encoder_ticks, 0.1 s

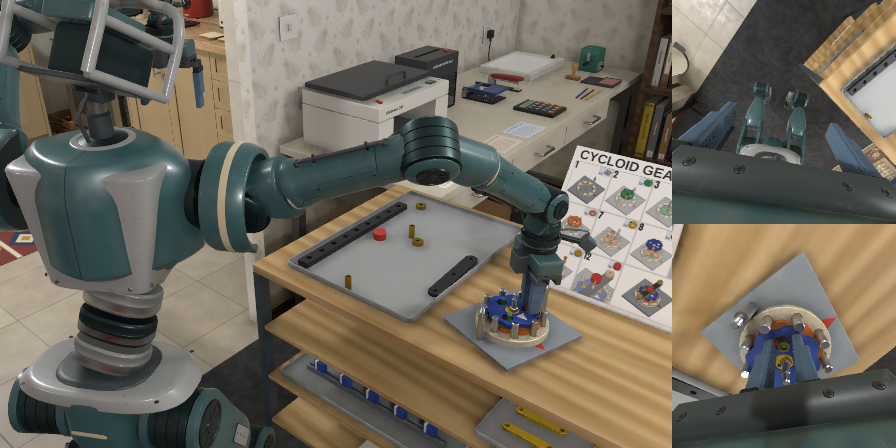R joints 16 114 -64 75 -48 58 25, 196 -714 63, -1 0 -100, -94 -33 1, 21. L joints 137 19 -96 93 -45 97 -106, 351 27 372, 0 0 -100, 0 -100 0, 110. Torso joints 358. Base. Camera -868 -559 780, 86 17 -47, 19 -98 -1
2230,3349,1314,2897,1498,2704,2333,21,3603,2259,950,3103,1531,3150,846,110,358,0,0,2048

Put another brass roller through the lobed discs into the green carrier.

2225,3382,1344,2909,1502,2734,2348,28,3603,2259,950,3103,1531,3150,845,110,358,0,0,2048
